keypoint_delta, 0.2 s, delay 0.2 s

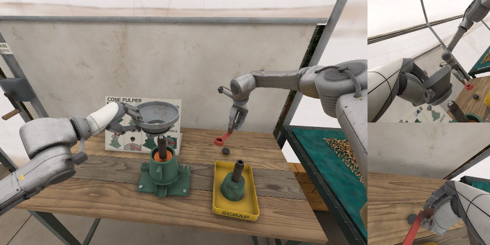R 240 496 657, -24 93 -27, 61 36 71, 19, tips 16 33 134, 25 68 136, 6 68 135, -11 63 132. L -148 321 428, 48 73 49, -51 69 -52, 0, tips 18 -46 133, 25 -58 134, 5 -59 134, -11 -62 131. Base. Head -9 36. Camera 1537, 0 59 81, 100 0 0

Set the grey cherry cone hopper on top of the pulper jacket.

R500499499508504511489494490t497515496i499490497m500495498r500500500 L506507499504497500505496499t503463479i495521489m500510495r500505498 B500500500
